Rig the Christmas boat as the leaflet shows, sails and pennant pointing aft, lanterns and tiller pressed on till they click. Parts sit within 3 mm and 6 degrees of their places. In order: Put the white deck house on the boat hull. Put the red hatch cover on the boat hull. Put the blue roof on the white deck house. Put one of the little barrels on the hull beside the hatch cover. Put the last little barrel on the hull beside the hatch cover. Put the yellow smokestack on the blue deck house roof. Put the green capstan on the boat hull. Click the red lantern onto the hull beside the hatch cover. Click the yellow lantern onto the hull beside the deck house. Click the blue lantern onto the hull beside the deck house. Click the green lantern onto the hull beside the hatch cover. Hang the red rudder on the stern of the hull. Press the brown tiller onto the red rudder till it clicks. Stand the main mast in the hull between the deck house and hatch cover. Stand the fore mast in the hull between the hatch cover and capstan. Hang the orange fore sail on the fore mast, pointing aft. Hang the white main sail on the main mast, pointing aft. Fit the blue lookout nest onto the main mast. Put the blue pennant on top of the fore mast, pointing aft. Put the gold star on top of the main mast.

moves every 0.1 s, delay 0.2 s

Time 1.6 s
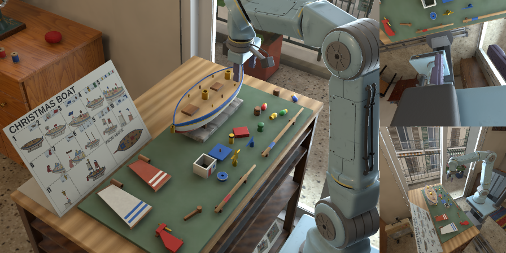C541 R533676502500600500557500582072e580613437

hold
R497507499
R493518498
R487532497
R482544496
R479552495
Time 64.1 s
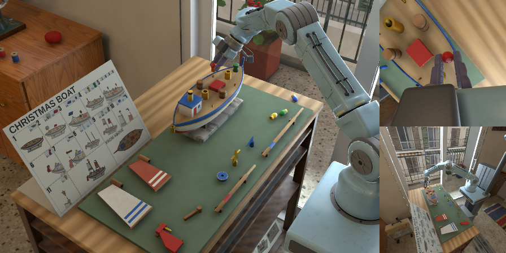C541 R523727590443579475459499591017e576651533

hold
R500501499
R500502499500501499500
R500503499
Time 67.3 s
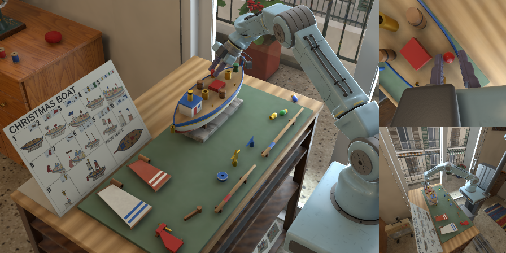C541 R523730590443578475459500591025e575653534

R525491488501495497500
R540496481502494496500
R551500476502493495500
R557505472503491494500
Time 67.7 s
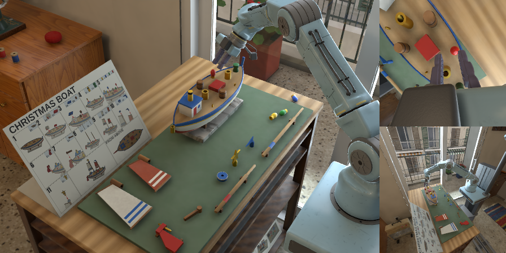C541 R528722587447580474455500589025e577645530

R557513472503489493500e513479489
R555521473504489493500e510486493
R551531476504489493500e505494498
R546538478504490493500
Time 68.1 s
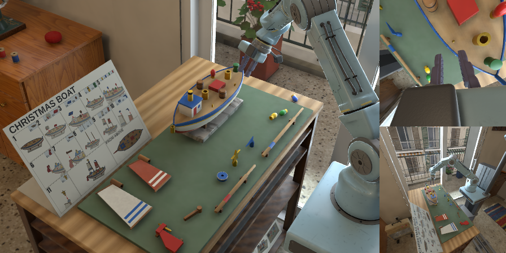C541 R552724576457586471444500583025e583634524

R540543482504491494500
R532543485504492495500
R520538491502495497500
R508529497501497498500
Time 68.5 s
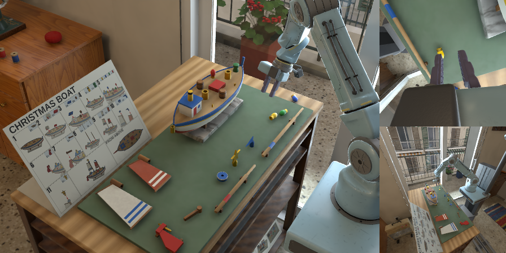C541 R572740566469591472433500574025e584634525

R502516499
hold
hold
hold
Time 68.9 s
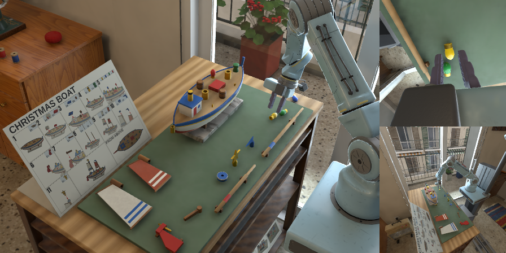C541 R578753564474592472429501570025e583640530

R500506501
R500512501501501500500
R500515501
R500514500
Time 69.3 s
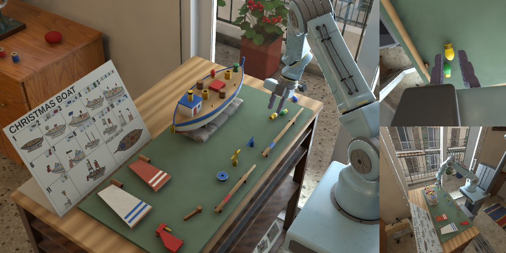C541 R578754564474592472429501570025e583641530

R500510501
R499507501
hold
hold
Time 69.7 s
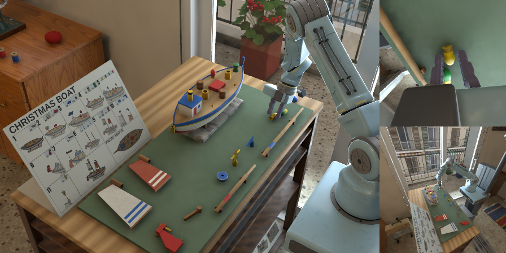C541 R578760564474593473429500571025e582645533

R500500501500500500483
hold
R500500500
hold
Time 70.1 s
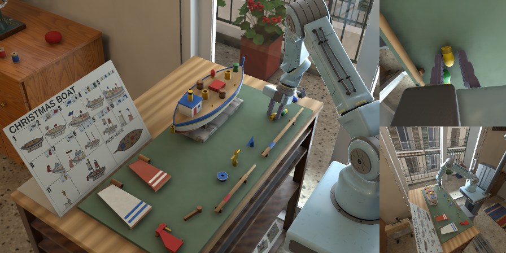C541 R578760564474593473429500571024e582646533

hold
hold
R499489500501499502500
R497479500502497505500
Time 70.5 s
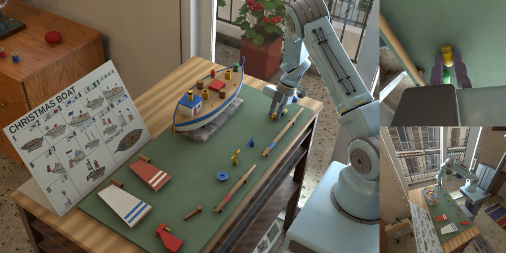C541 R578760564474593473429500571017e582646533

R493475498505493511500
R487475497509489516500
R480477496512486519500
R474481495514484520500
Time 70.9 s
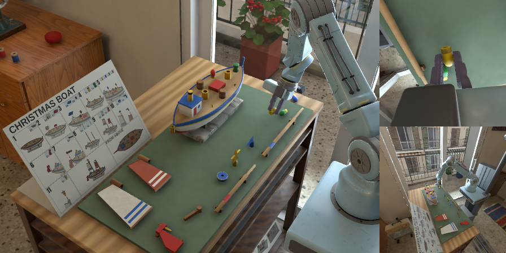C541 R576753564467591475426491567017e586640531

R472484494516483519500
R473486494518484518500
R474486494519484518500
R475487494520485517500
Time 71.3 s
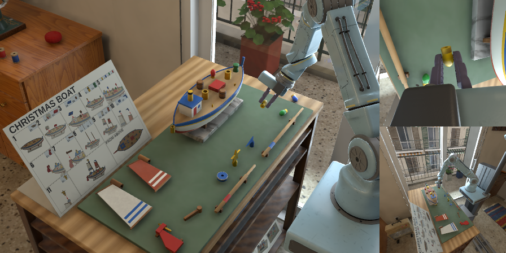C541 R565744562447583483420457542017e595632528

R475487494523486515500
R476487495525486513500
R476487495526487512500
R477488495526488511500
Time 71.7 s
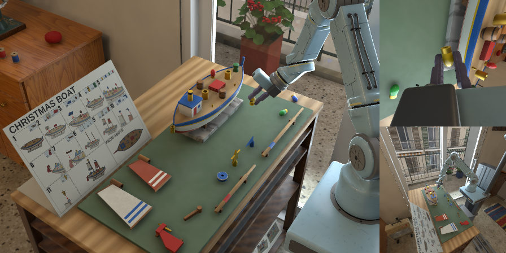C541 R554738559430571494429430507017e600629527

R477488495527489509500
R476487495529489507500
R476487495530490505500
R476487495531491504500
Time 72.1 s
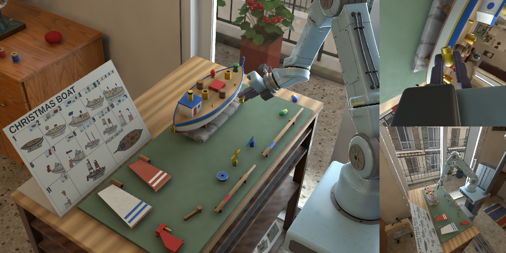C541 R544733557419558506444425466017e600628526

R476487495531492502500
R475486495532492501500
R475486494531492500500
R475488494529493499500
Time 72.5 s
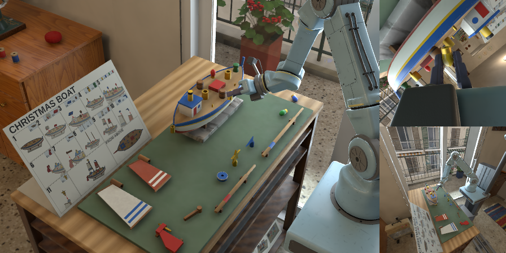C541 R533727555414547519455447428017e593626522

R478495494524495498500
R482504495519496498500
R489511497513497497500
R496514499508499497500
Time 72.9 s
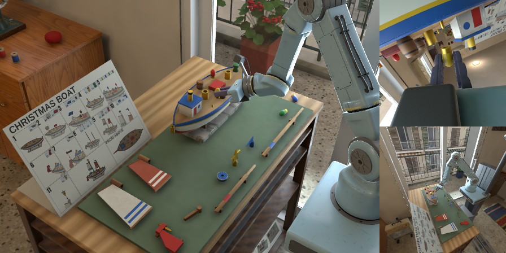C541 R523722552412538528463483408017e583626516

R499510500504500498500
hold
R500500500500500500500
R501500500
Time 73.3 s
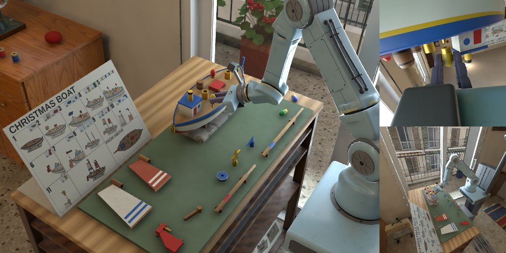C541 R520727551412537531465498406017e577630517

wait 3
R500501500
R500502500500500501500
R500503500
R500504500
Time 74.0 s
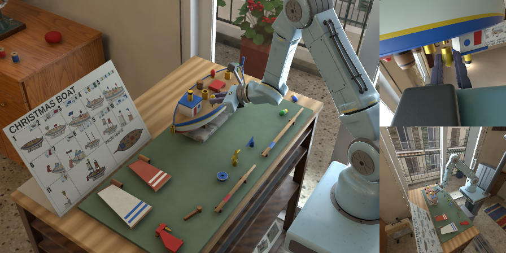C541 R520727551412537531465498406017e577630517

R500505500
R500505500
R500505500
R500505500
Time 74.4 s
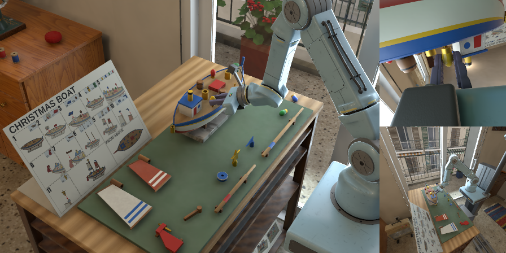C541 R520729551412536531466498406017e576632519

R500505500
R500505500
R500507500
R500509500
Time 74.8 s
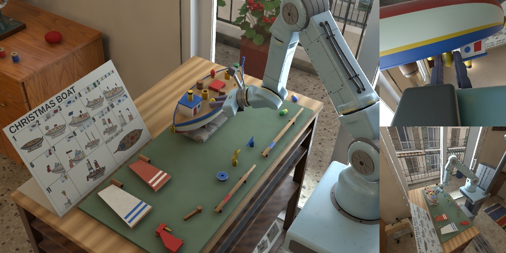C541 R520731551412536532465498406017e575633520

R499510500
hold
R500508499
R500505499
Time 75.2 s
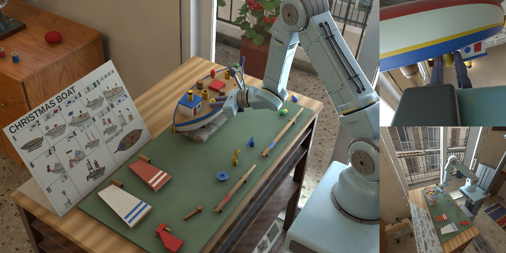C541 R520731551411534532466498406018e575634521

R500504500
hold
hold
R500502500500500499500
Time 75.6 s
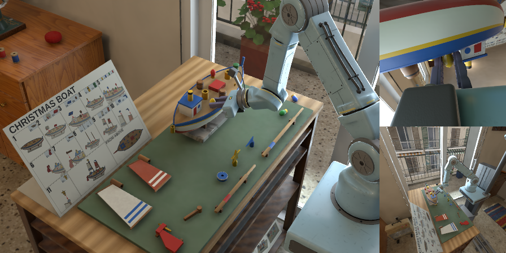C541 R520732551412535532466498406017e575634521

R500500500500500500510
R500500500500500500508
hold
hold
hold
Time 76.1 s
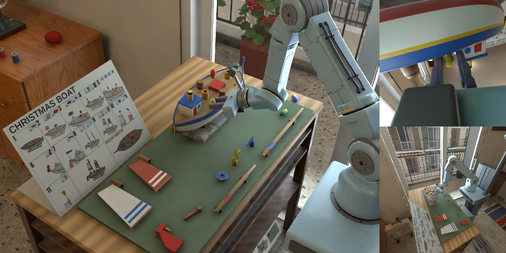C541 R520732551412534532465498406025e575634521

R500500501
R502499501
R510495498
R521490494500501500500
R532489497500504499500
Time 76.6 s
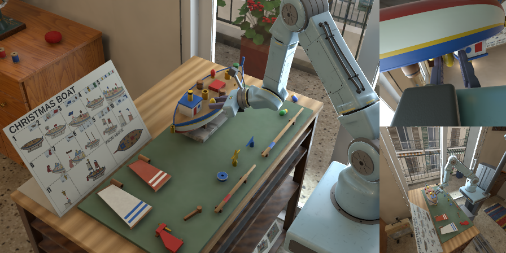C541 R521731552412535532466498406026e576634521

R540492505499508498500e523487499
R544500517498511497500
R546509527498513496505
R546514532498515495500
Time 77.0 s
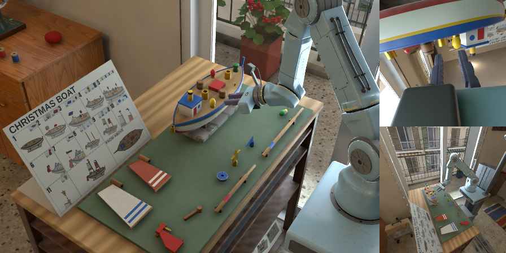C541 R536727552415537539458498409026e583628519

R547515533497516495500
R546514532496517495500
R545514532496517495500e513506510
R545514532496517496500
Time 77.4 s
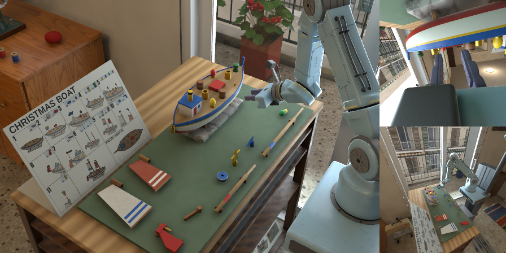C541 R556733566429544555438498421031e590630524

R546514531496518496500
R546514531496518496500
R547513531496517496500
R547514531495516497500e513510511
